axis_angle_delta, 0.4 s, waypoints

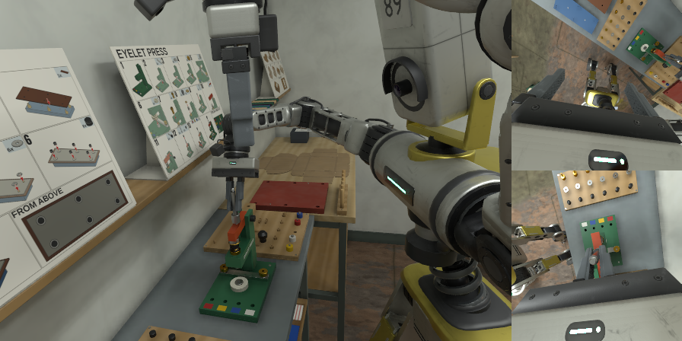R 424 -200 1063, 12 40 -91, 96 -29 0, 11. L 376 147 1347, 0 0 -100, 0 -100 0, 110. Base. Camera 369 530 1429, -1 -94 -35, -100 4 -8

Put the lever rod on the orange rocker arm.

right position: 0.0 0.0 -0.3; rotation: 0.02 -0.06 -1.00 3.8; gripper: 0.0
left position: 0.0 0.0 0.0
base: 0.0 0.0 0.0
